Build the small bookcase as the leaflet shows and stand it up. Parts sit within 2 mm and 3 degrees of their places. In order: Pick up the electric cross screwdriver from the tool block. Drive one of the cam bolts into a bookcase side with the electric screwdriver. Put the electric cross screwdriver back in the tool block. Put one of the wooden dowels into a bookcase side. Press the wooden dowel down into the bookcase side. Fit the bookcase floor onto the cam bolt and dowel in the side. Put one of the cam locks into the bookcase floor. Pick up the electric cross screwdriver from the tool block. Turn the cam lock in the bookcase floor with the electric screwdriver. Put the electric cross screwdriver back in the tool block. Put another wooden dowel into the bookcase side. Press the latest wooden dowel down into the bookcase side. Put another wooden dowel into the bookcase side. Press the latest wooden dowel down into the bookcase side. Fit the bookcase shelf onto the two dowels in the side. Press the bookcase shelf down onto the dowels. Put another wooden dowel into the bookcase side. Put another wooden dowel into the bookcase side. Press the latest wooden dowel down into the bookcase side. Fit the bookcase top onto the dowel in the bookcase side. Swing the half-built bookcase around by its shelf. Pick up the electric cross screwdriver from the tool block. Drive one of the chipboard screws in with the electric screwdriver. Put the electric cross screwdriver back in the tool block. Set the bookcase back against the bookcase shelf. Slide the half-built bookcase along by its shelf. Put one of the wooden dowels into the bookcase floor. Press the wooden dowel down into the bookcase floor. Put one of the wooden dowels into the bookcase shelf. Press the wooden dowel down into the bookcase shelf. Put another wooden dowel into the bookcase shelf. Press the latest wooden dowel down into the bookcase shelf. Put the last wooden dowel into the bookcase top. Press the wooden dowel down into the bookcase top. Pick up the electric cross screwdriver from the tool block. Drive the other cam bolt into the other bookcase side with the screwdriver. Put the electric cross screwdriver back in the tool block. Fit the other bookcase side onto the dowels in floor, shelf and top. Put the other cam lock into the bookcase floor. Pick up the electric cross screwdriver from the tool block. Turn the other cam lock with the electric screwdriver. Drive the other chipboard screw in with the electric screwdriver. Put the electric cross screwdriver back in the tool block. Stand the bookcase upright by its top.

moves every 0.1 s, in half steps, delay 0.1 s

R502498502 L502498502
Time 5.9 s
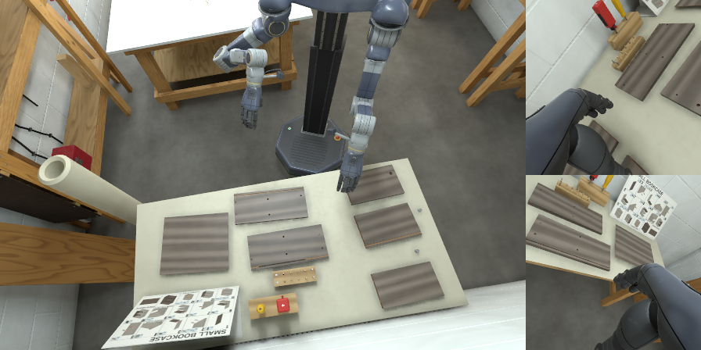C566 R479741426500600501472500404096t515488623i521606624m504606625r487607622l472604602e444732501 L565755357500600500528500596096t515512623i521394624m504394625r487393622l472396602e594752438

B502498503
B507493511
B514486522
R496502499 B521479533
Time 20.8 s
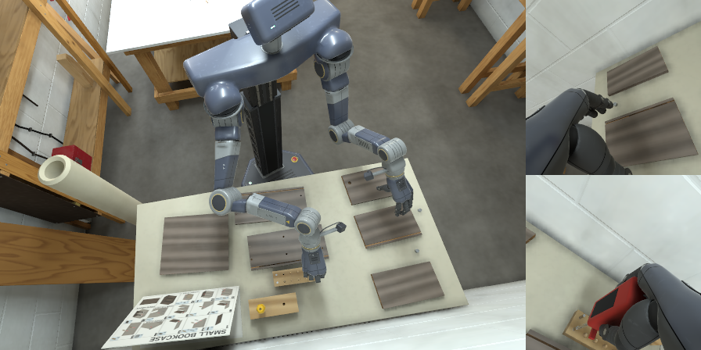C566 R532756272504600500515499401035t513523624i516573625m504574625r486563621l472568609e454723325 L605755330500600500453500588096t515512623i521394624m504394625r487393622l472396602e569752408

R500500502498500500500
R500502502i504466487m501479492r501501500
R500504502
R500504502i501467488r501499500
R501504504t509548475i495472489m498476491r501494499
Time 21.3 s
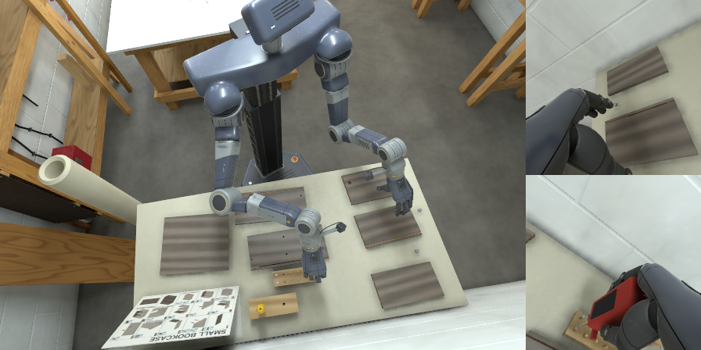C566 R532757272504600499515499401035t508524623i526570625m507576626r487564621l472568609e454723325 L605755330500600500453500588096t515512623i521394624m504394625r487393622l472396602e569752408

R499504504
Rt513548475i498470488r500499500
R498506502t513549475i497471489r500504501
hold
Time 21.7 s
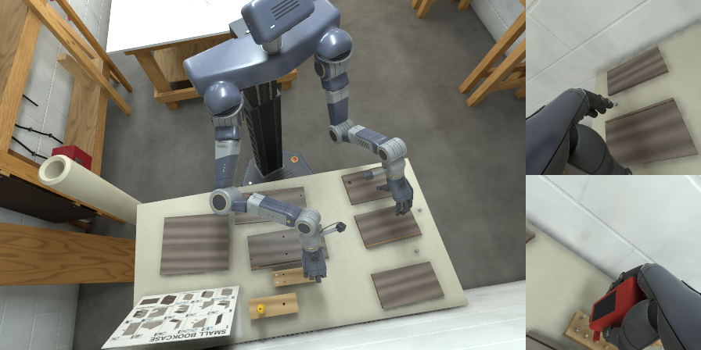C566 R532758272504600499515498401035t509523623i524571625m505575625r487563621l472568609e454724326 L605755330500600500453500588096t515512623i521394624m504394625r487393622l472396602e569752408

Rt513549475r500502500
Rr501498499
Rt513550475r501496499
hold
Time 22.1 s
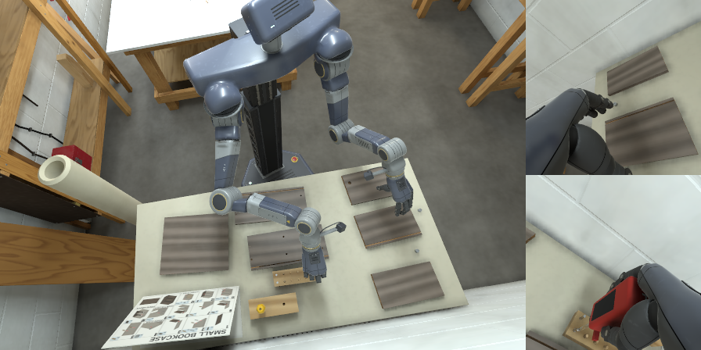C566 R533758272503600499515498401035t511523624i523571625m505575625r488563621l472568609e454724326 L605755330500600500453500588096t515512623i521394624m504394625r487393622l472396602e569752408

Rt511550474i497470489m500478493r500499500
R498500502i497469488r500504501
R498492502m500479493r499506501
R498484502
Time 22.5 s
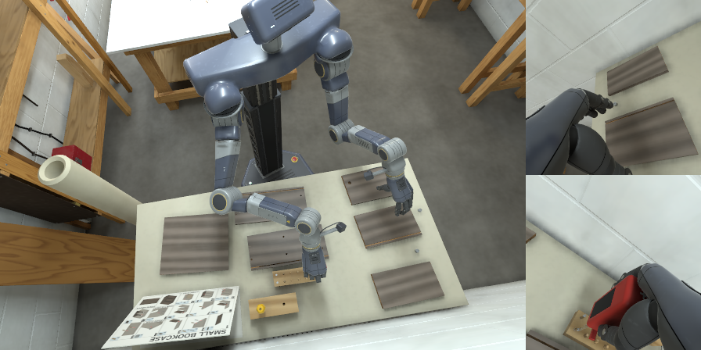C566 R532757272503600499515499401035t517523624i519573625m504573625r488561620l472568609e454724325 L605755330500600500453500588096t515512623i521394624m504394625r487393622l472396602e569752408

R500474502
R498468502i502467488m501481493r500501500
R499464504e501480490
R498468502t503550474r501500500
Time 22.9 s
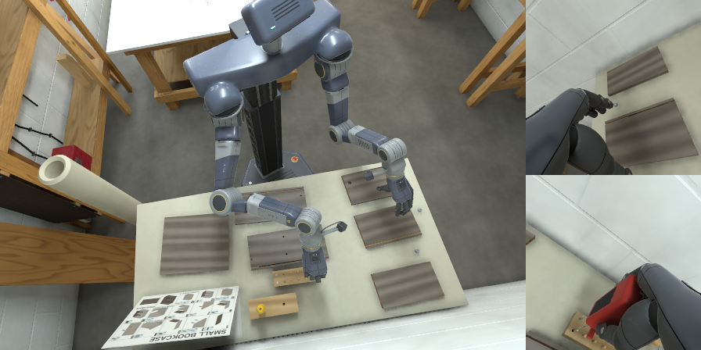C566 R532753272504600499515499401035t519523624i516573625m503572625r487562620l472568609e454721324 L605755330500600500453500588096t515512623i521394624m504394625r487393622l472396602e569752408

R500482502i504467487r501503501
hold
Rt500550474i505466487r501504502
R498496502
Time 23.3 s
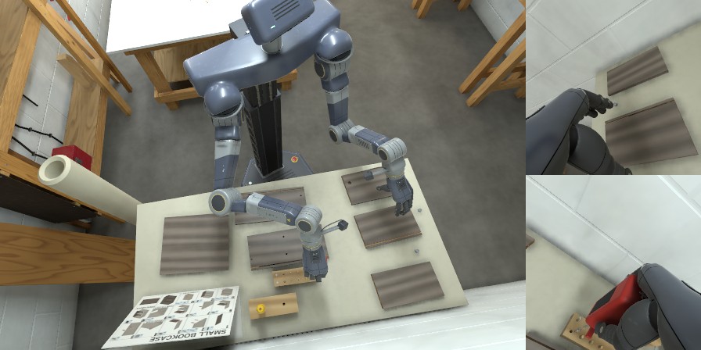C566 R533750272503600499515499401034t520523624i515573625m503572625r487561620l472568609e454720324 L605755330500600500453500588096t515512623i521394624m504394625r487393622l472396602e569752408

R498496514
R495496539500496500500t502550474i497469488r500501500
R493496568500492500500
R492496588500490500500t507549475m499478492r500498499e478522515
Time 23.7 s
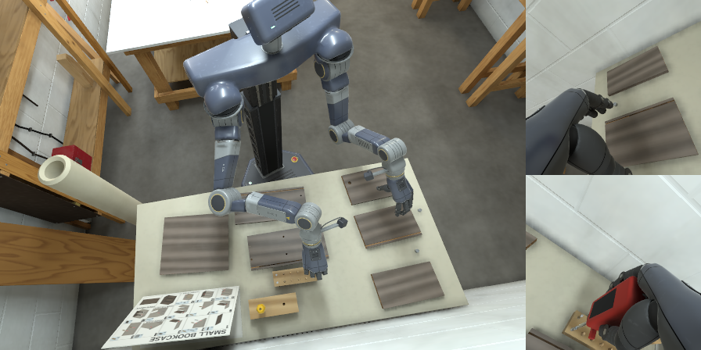C566 R532750277503600499517499401035t512523624i521573626m505575625r487565622l472568609e452723325 L605755330500600500453500588096t515512623i521394624m504394625r487393622l472396602e569752408

R491496600500490500500i500468488r501496499e478522515
R490496604500490500500e482522517
R490498604500488500500i501467487r501499500e486522516
R492500604500488500500r500502500e492520515
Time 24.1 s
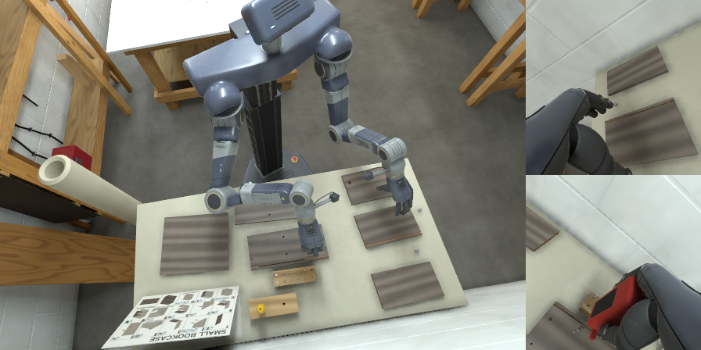C566 R530750298504600499524498403035t514523624i518573625m503574625r487563621l472568609e447728329 L605755330500600500453500588096t515512623i521394624m504394625r487393622l472396602e569752408

R492504606502488502500i503466487r500504501e498522514
R490510604502488502500e500522516
R489516602500490500500e502524518
R491518602500490500500t504549475i498468488r501498499e505524520
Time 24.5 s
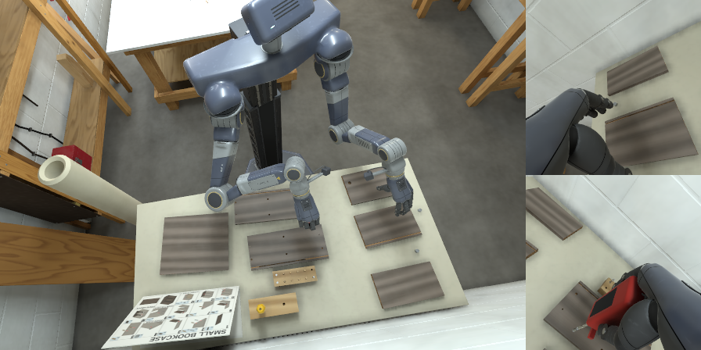C566 R528752321504600499533498406035t515523624i523572626m504574625r487566622l472568609e447733333 L605755330500600500453500588096t515512623i521394624m504394625r487393622l472396602e569752408

R492518594502490502500i497469488r501494498e508522517
R492514578502490502500e510516513
R495510555e507512505
R497504527i500468488r500499500e504506503
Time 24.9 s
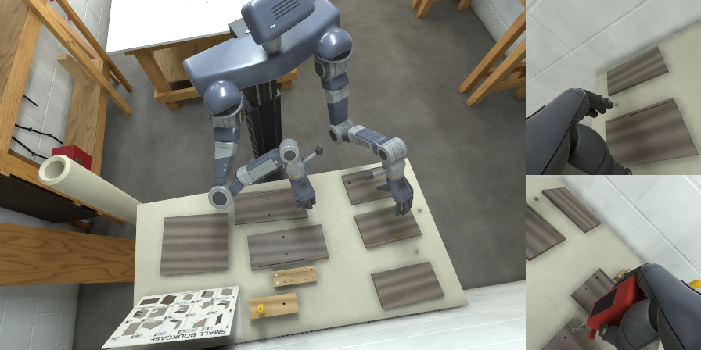C566 R527756339504600500540498408035t515523624i520573626m503574625r487564621l472568609e448737336 L605755330500600500453500588096t515512623i521394624m504394625r487393622l472396602e569752408

Re500502500
hold
R498496502500498500500
hold
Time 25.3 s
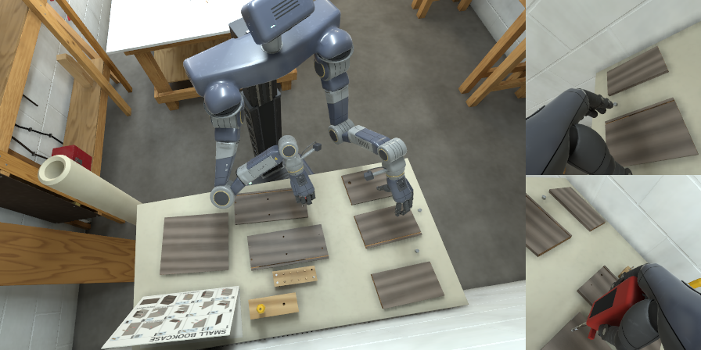C566 R527756341504600500540499408035t514523624i522573626m504574625r487564621l472568609e448737336 L605755330500600500453500588096t515512623i521394624m504394625r487393622l472396602e569752408

R500498502
R500500500
R498508498
R498512498
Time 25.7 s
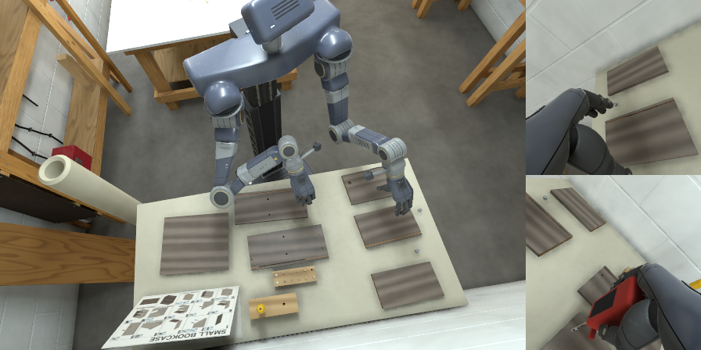C566 R527757341504600500540499409035t514523624i522573626m504574625r487564621l472568609e448737337 L605755330500600500453500588096t515512623i521394624m504394625r487393622l472396602e569752408

R500510500
R498504500
R498502500t506549475r501500500
R500500502
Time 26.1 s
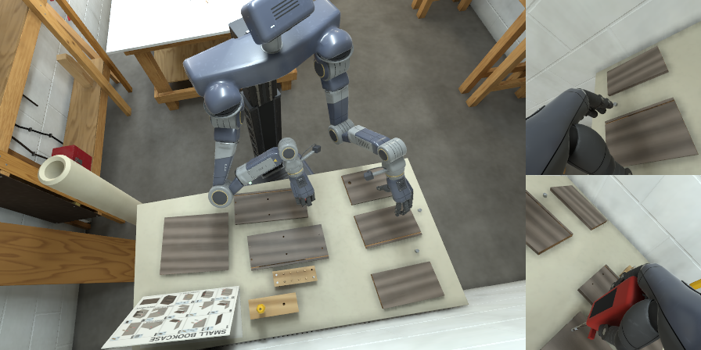C566 R527759340504600500540499409035t514523624i522573626m504574625r487564621l472568609e446738338 L605755330500600500453500588096t515512623i521394624m504394625r487393622l472396602e569752408

R500502502
R498502502
R498502502r500498499
hold
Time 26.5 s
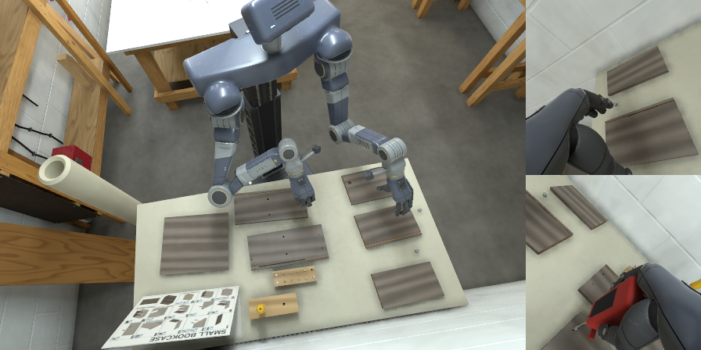C566 R527760340504600500540499409035t515523624i522573626m504574625r488565621l472568609e446738338 L605755330500600500453500588096t515512623i521394624m504394625r487393622l472396602e569752408

R498502502
hold
hold
hold
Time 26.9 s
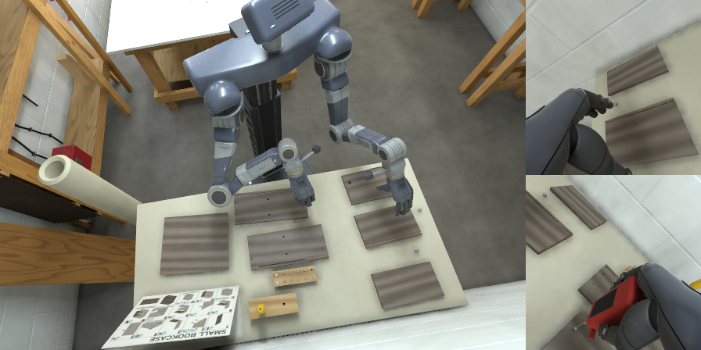C566 R527760340504600500540498409035t515523624i522573626m504574625r487564621l472568609e446738338 L605755330500600500453500588096t515512623i521394624m504394625r487393622l472396602e569752408

R498504502
R498506502
hold
R500506502
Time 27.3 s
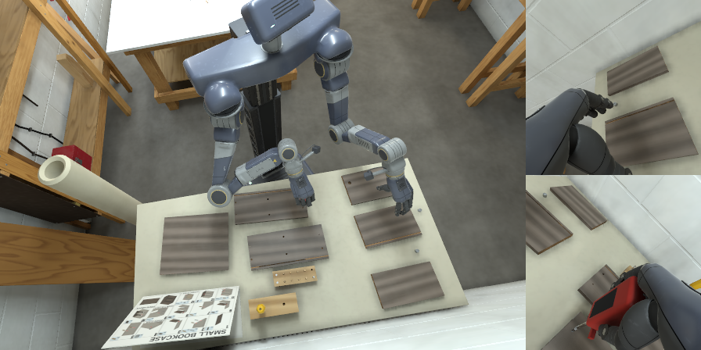C566 R527760340504600500541498409035t513523624i522572626m504574625r487564621l472568609e446738338 L605755330500600500453500588096t515512623i521394624m504394625r487393622l472396602e569752408

R500508502t508549475r500497499
hold
hold
R498506502t509549475r500500501
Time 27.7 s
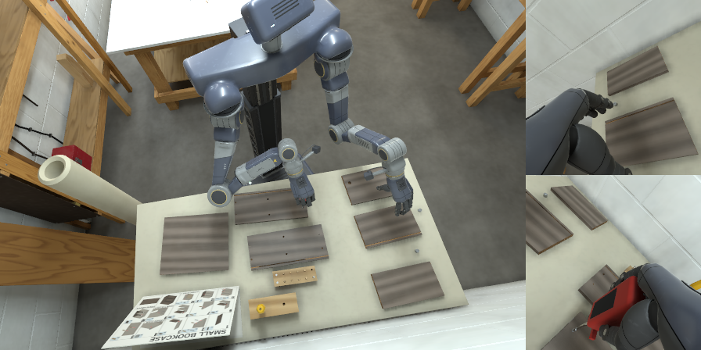C566 R527760340504600500541498409035t513523624i522572625m504574625r487563621l472568609e446738338 L605755330500600500453500588096t515512623i521394624m504394625r487393622l472396602e569752408

hold
R498506502500502500500r500502501
Rr500504501
hold
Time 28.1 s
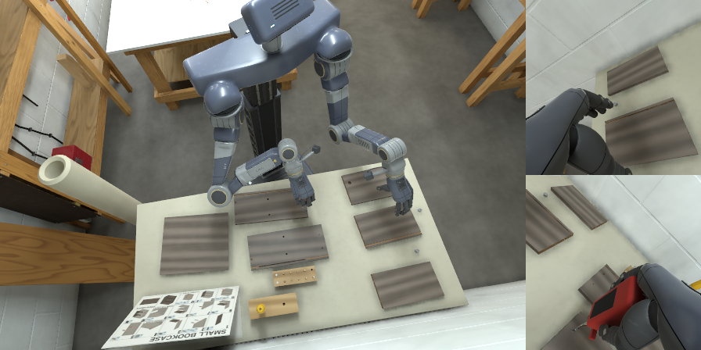C566 R527760340504600500541498409035t514523624i522572626m504574625r487564622l472568609e446738338 L605755330500600500453500588096t515512623i521394624m504394625r487393622l472396602e569752408

R500506502t509549475r500501500
Rr500497499
hold
hold
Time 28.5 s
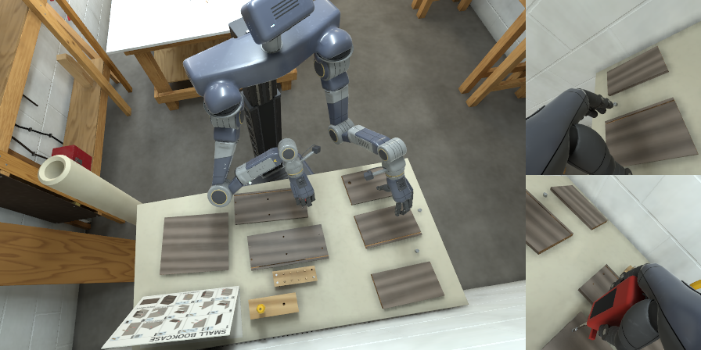C566 R527760340504600500541498409035t514523624i522572626m504574625r487565622l472568609e446738338 L605755330500600500453500588096t515512623i521394624m504394625r487393622l472396602e569752408

hold
Rt509550475r501500500
hold
R498508502
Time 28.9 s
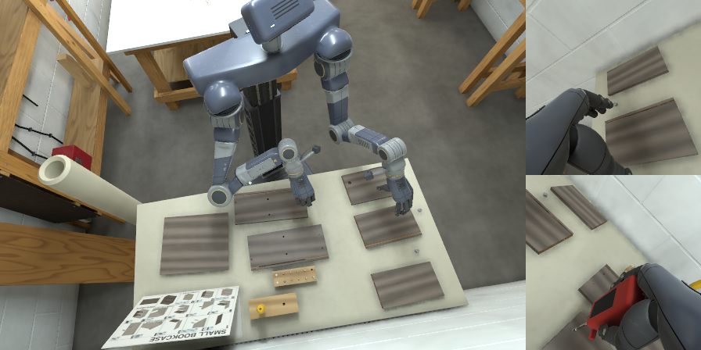C566 R527760340504600500541498409035t515523624i522572626m504574625r487564621l472568609e446738338 L605755330500600500453500588096t515512623i521394624m504394625r487393622l472396602e569752408

hold
hold
R500506500
hold
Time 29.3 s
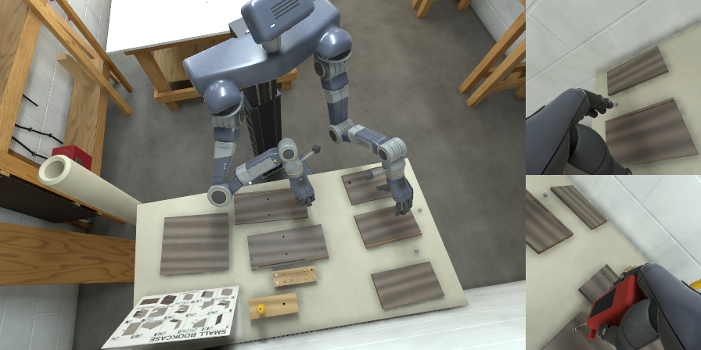C566 R527760340504600500541498409036t515523624i522572626m504574625r488564621l472568609e446738338 L605755330500600500453500588096t515512623i521394624m504394625r487393622l472396602e569752408

hold
R498508502
hold
R498506502
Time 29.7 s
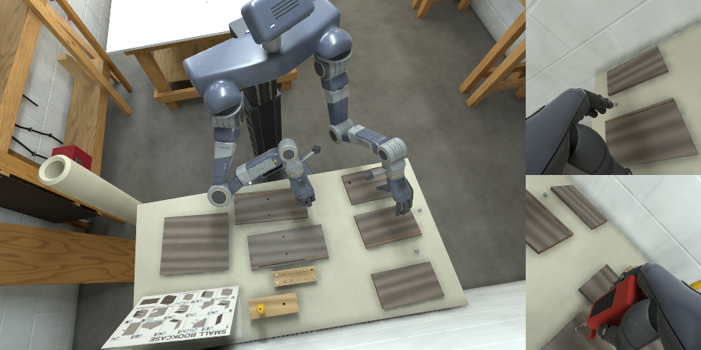C566 R527760340504600500541498409036t515523624i522572626m504574625r488564621l472568609e446738338 L605755330500600500453500588096t515512623i521394624m504394625r487393622l472396602e569752408

Rt510550474
hold
hold
hold
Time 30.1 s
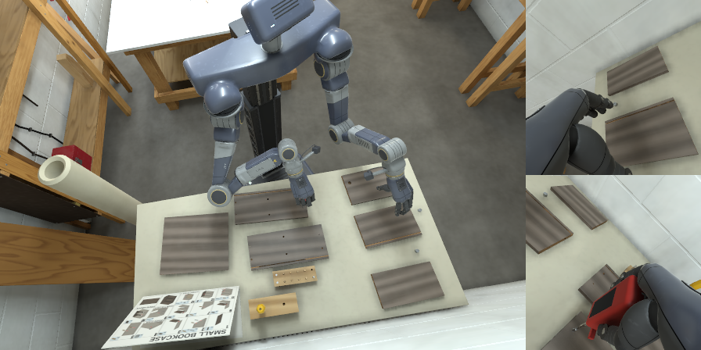C566 R527760340504600500541498409035t516523624i522572626m504574625r488564621l472568609e446738338 L605755330500600500453500588096t515512623i521394624m504394625r487393622l472396602e569752408

R500510502
R500512502
R498514502
R498516500
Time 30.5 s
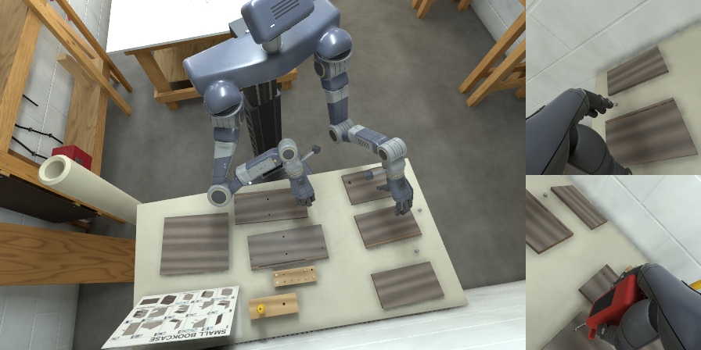C566 R527761340504600500541498409035t517523624i522572626m504574625r488564621l472568609e445738338 L605754330500600500453500588096t515512623i521394624m504394625r487393622l472396602e569752408

hold
R500516502t505551473m500482494
hold
hold
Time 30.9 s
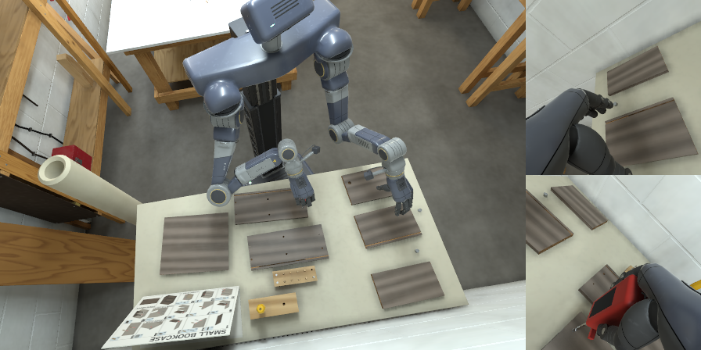C566 R527761340504600500541498409036t513523624i523572625m504575625r488564621l472568609e445738339 L605755330500600500453500588096t515512623i521394624m504394625r487393622l472396602e569752408

Rt510550474i497470489m500480494r500496499
R498516500t513549474m500479494r500494498
hold
Rt513549474i500469489r501497499
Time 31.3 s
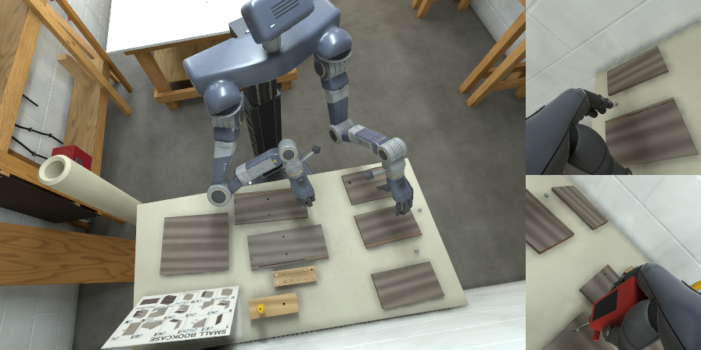C566 R527761340505600500541498409035t508524623i520572625m505576625r487565622l472568609e445739339 L605755330500600500453500588096t515512623i521394624m504394625r487393622l472396602e569752408

hold
R498516502
R498516502i496471489r500495499
hold
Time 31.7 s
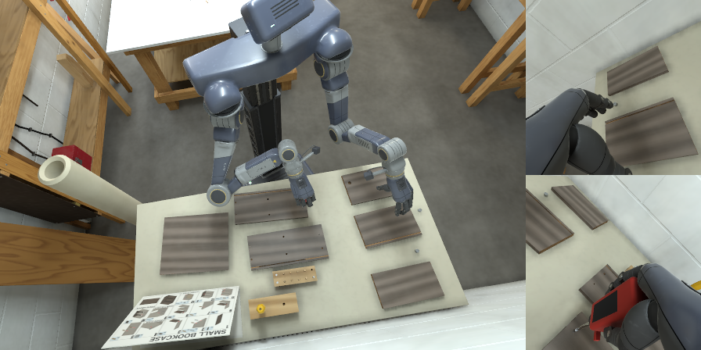C566 R527761340504600500541498409035t507524623i525570625m507576626r488565621l472568609e445739339 L605755330500600500453500588096t515512623i521394624m504394625r487393622l472396602e569752408

R498516502t514549475r500497499
Rr500503500
hold
Rr501497499
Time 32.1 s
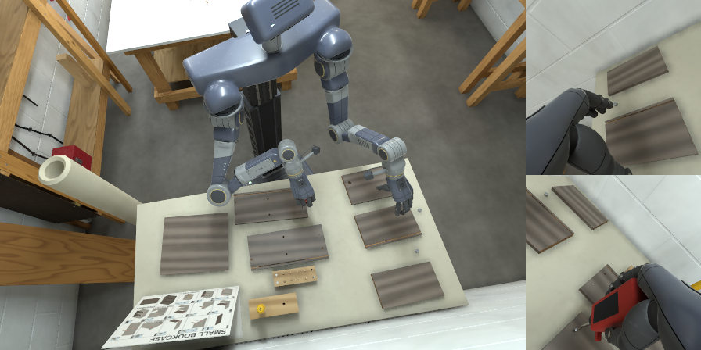C566 R527762340504600500541498409034t504524622i524570625m507577626r487565621l472568609e445739339 L605755330500600500453500588096t515512623i521394624m504394625r487393622l472396602e569752408

R498516502r501492498
hold
Rr501496499
Rr500499500
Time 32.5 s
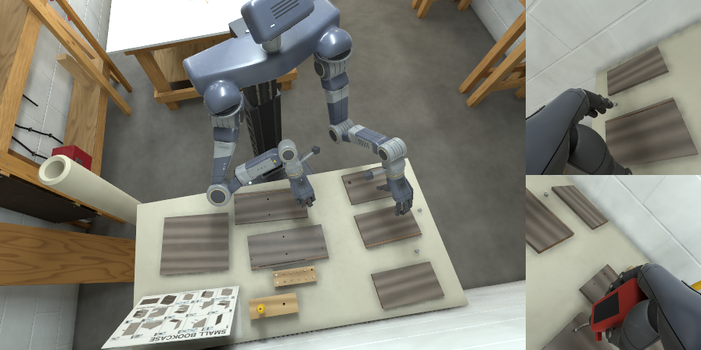C566 R527762340504600499541498409034t504524622i524570625m507577626r487564621l472568609e445739339 L605755330500600500453500588096t515512623i521394624m504394625r487393622l472396602e569752408

hold
R498516502
hold
hold
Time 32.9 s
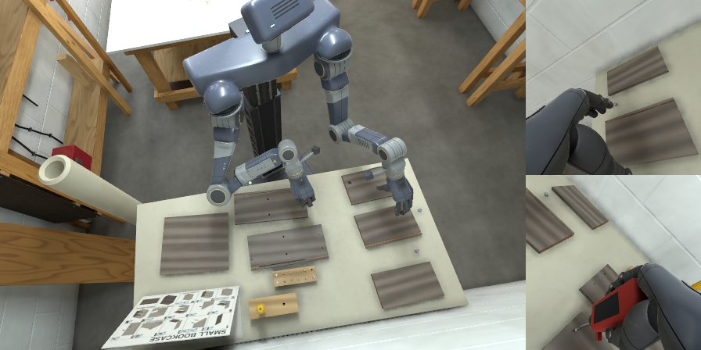C566 R527762340504600499541498409034t504524622i524570625m507577626r487565622l472568609e444739339 L605755330500600500453500588096t515512623i521394624m504394625r487393622l472396602e569752408

hold
hold
hold
R498516502
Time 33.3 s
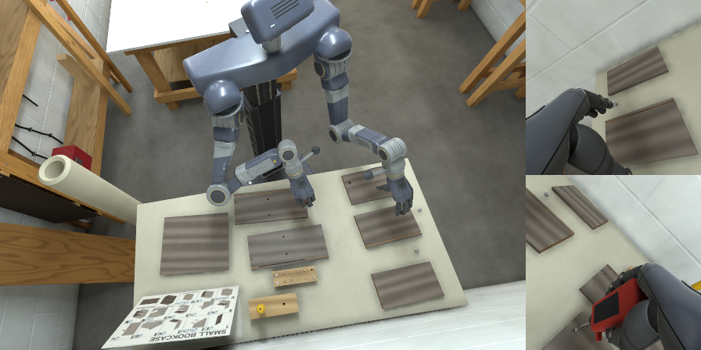C566 R527762340504600500541498409034t504524622i524570625m507577626r487565622l472568609e444739339 L605755330500600500453500588096t515512623i521394624m504394625r487393622l472396602e569752408

hold
hold
hold
hold
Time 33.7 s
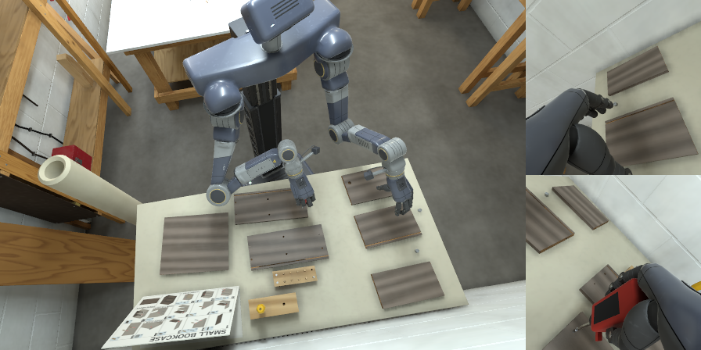C566 R527762340505600499542498409034t503524622i524570625m507577626r487565622l472568609e444739339 L605755330500600500453500588096t515512623i521394624m504394625r487393622l472396602e569752408

hold
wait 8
R498510502
R498500502
R500488502
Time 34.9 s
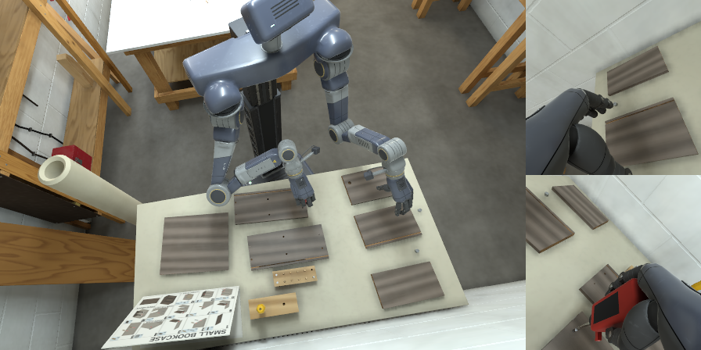C566 R527762340504600500541498409034t505524622i524570625m507577626r487565622l472568609e445739339 L605755330500600500453500588096t515512623i521394624m504394625r487393622l472396602e569752408

R498474502
R499462504t514549475r501501500
R499460504
R500474502
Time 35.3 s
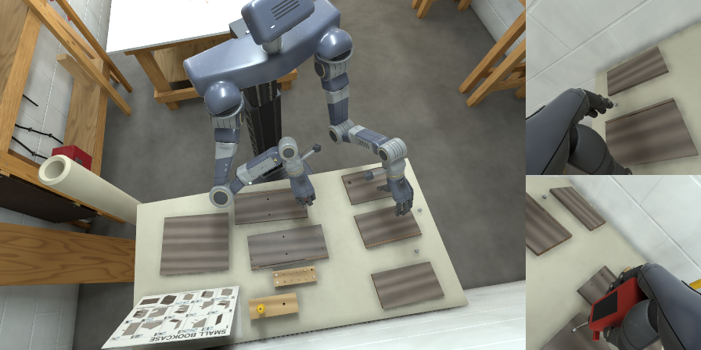C566 R527755340504600500540499408035t507524623i524571625m507576626r488565622l472568609e449738337 L605754330500600500453500588096t515512623i521394624m504394625r487393622l472396602e569752408

Rt512549475r500498499
hold
hold
hold
hold
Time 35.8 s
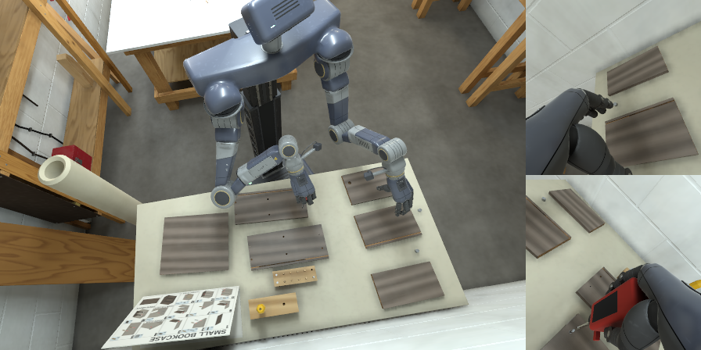C566 R527755340504600500540499408035t506524623i524571625m507576626r487564621l472568609e449738337 L605755330500600500453500588096t515512623i521394624m504394625r487393622l472396602e569752408

R489494475500506500500t511549475
R479490446500514500500e471490494
R469486421498520500500e465484493
R466486410498522502500e467484492
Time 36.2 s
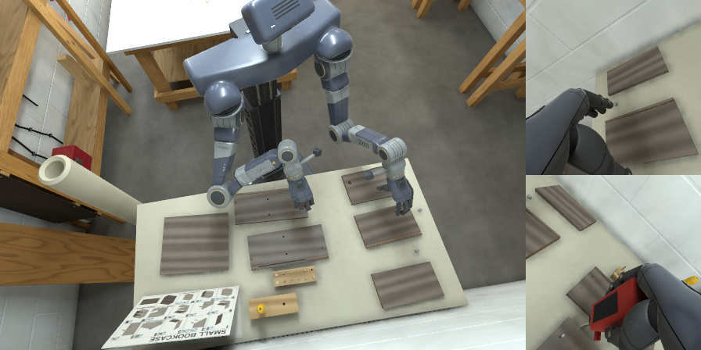C566 R523753330504600500532498405035t505524623i524570625m507576626r487564621l472568609e444736336 L605755330500600500453500588096t515512623i521394624m504394625r487393622l472396602e569752408

R465484406498520500500e467484496
R465484406498520500500e471484496
R465484406498518500500e477482493
R467484404498518500500e481480490
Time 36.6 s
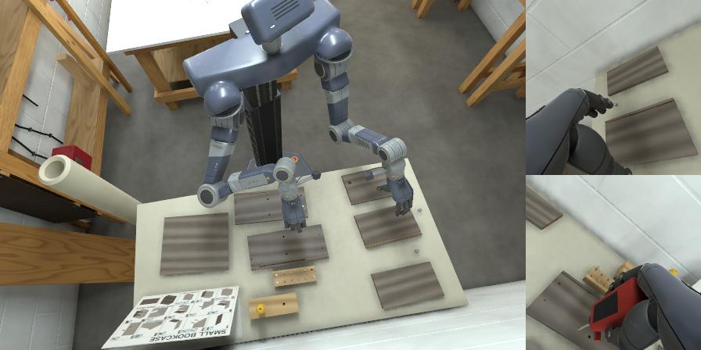C566 R515750308503600499517498402035t505524623i524570625m507576626r487564621l472568609e438732335 L605755330500600500453500588096t515512623i521394624m504394625r487393622l472396602e569752408

R467484404498516500500e484478488
R467484406498516500500e490476485
R467484406498516500500t511549476r501498499e494476485
R467484406498516500500e500474484
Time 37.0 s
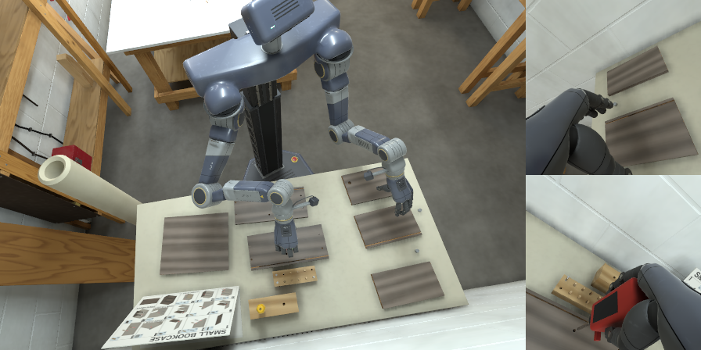C566 R508748287503600498505498400035t505524623i524570625m507576626r487564621l472568609e435728333 L605755330500600500453500588096t515512623i521394624m504394625r487393622l472396602e569752408

R471488405498516500500e506474481
R479492404498516500500r501496499e513474478
R487500401498514500500e523474475
R495508400498512500500e531472474
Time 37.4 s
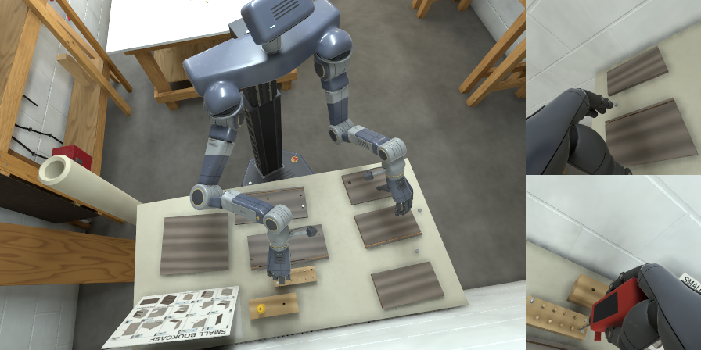C566 R503747264502600498493498400035t505524623i524570625m507576626r488564621l472568609e437722328 L605755330500600500453500588096t515512623i521394624m504394625r487393622l472396602e569752408

R497512402496510501500t511548476r500498500e539474475
R498510407496510503500e545470474
R500508421498510500500e545472478
R500504441498508500500r500501500e538476483
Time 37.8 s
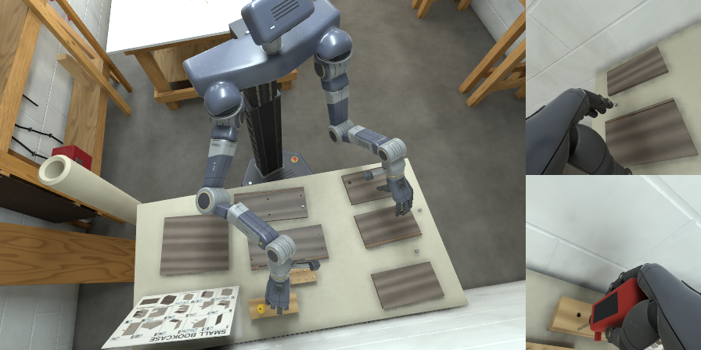C566 R502750244502600498485498401034t504524622i524570625m507576626r487564622l472568609e446716323 L605755330500600500453500588096t515512623i521394624m504394625r487393622l472396602e569752408

R502502471
hold
R501496504t511548476r501497499
hold
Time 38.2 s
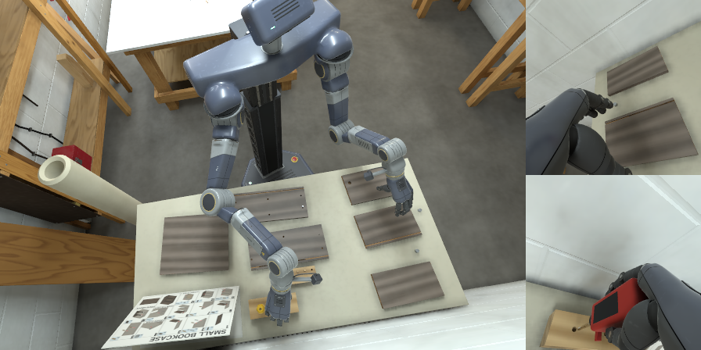C566 R502751239501600497484497401034t504524622i524570625m507577626r487565621l472568609e448714321 L605755330500600500453500588096t515512623i521394624m504394625r487393622l472396602e569752408

R501498504498500500500
R503506504498504498500
R503514504498506498500
R503516504498504498500
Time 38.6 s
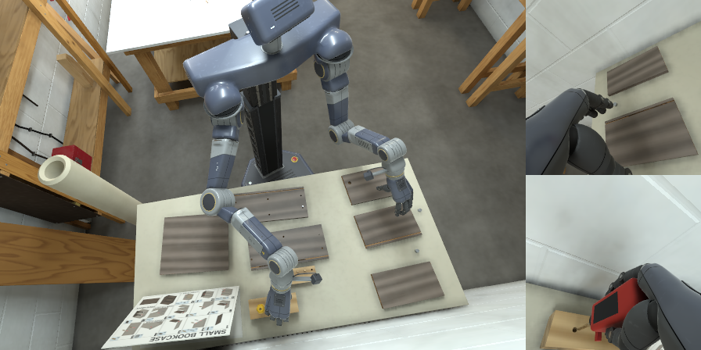C566 R502753239502600496481496402034t504524622i524570625m507577626r487565621l472568609e449715322 L605755330500600500453500588096t515512623i521394624m504394625r487393622l472396602e569752408

R500512502498502500500
R501512504
R501510504
R501506504
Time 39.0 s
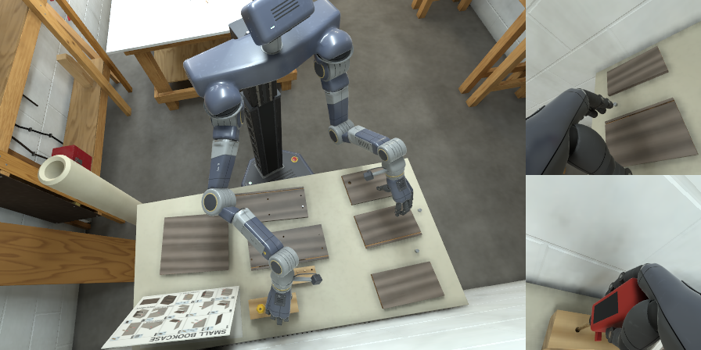C566 R502756239502600495481496402034t504524622i524570625m507576626r487565621l472568609e449717323 L605755330500600500453500588096t515512623i521394624m504394625r487393622l472396602e569752408

hold
hold
R498514502
R498532502
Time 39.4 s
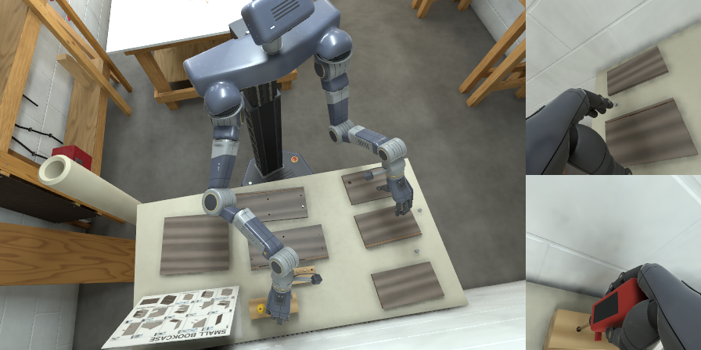C566 R502757239502600495481495402034t504524622i524570625m507576626r487565621l472568609e449718323 L605755330500600500453500588096t515512623i521394624m504394625r487393622l472396602e569752408

R499546504
R500540502
R500536502
R499532504e506506503
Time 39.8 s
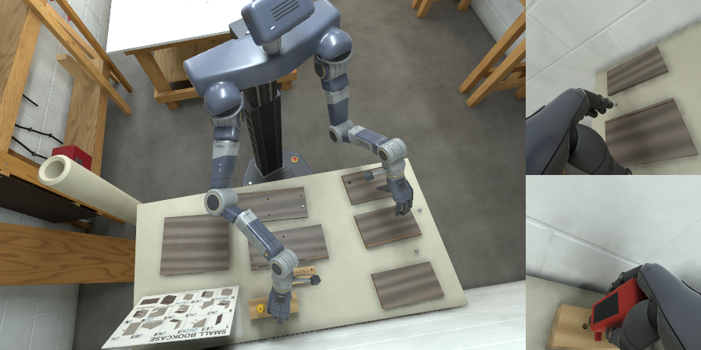C566 R502768239502600495481496402034t504524622i524570625m507576626r487565621l472568609e450722325 L605755330500600500453500588096t515512623i521394624m504394625r487393622l472396602e569752408

R499516504
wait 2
R498498502t507539485i497478493m499484496r500498500
Rt502514497i499493498m499494499r500499500
Rt500499500i500501500m500501500r500501500l500501500
